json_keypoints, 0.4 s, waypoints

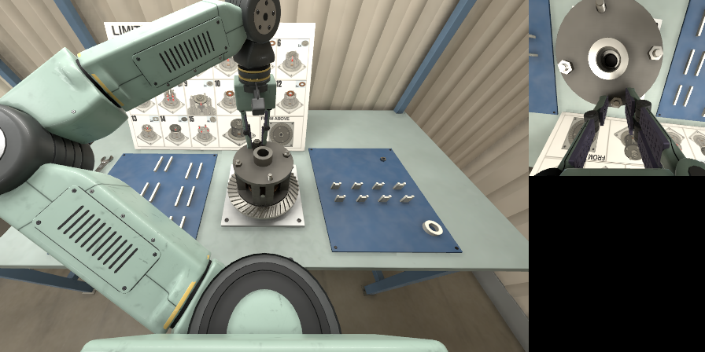R 612 21 164, 0 1 -100, -11 99 1, 27. Base. Head 0 50. Camera 233 0 459, 64 0 -77, 0 -100 0
{"arm": {"points": [612.6, 20.3, 284.4, 615.0, -2.1, 164.2, 609.6, 44.2, 164.5]}, "base": [0.0, 0.0, 0.000], "head": [0.001, 0.873]}

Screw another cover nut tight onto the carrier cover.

{"arm": {"points": [613.3, 20.8, 284.9, 633.3, 8.7, 164.9, 593.2, 32.5, 164.9]}, "base": [-0.2, 0.3, 0.000], "head": [-0.004, 0.871]}
